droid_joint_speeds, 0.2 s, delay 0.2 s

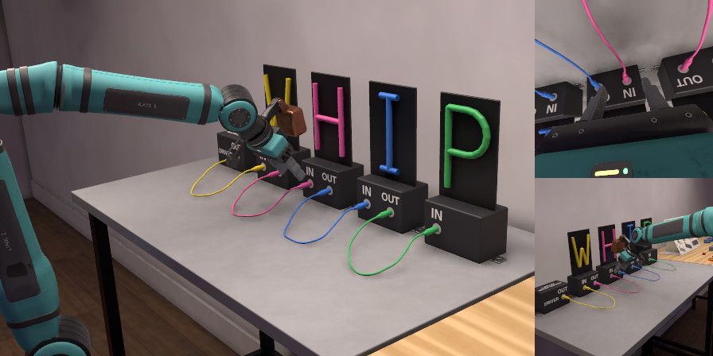R joints 2 -14 117 17 41 -27, 640 25 87, 60 18 -78, -28 96 1, 61. Camera 109 -1462 579, 29 91 -30, 94 -32 -6

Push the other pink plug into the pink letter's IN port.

[0.32, -0.29, 0.00, 0.15, 0.36, -0.28, 0.45]
